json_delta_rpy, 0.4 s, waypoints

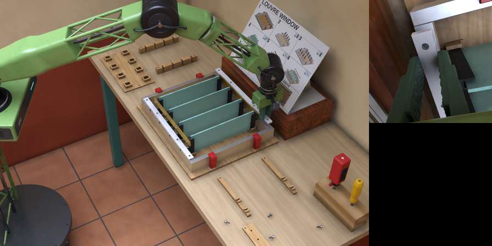R 1099 64 73, 1 0 -100, -87 -50 -1, 19. Base. Camera 809 -1462 1493, -1 73 -69, 100 1 -1

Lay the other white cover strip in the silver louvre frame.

{"arm": {"position": {"x": -0.1, "y": 0.9, "z": -12.2}, "rotation": {"roll": -0.1, "pitch": 0.0, "yaw": -0.8}, "grip": 0.00}, "base": {"forward": 0.1, "left": -0.3, "turn_left": 0.0}}
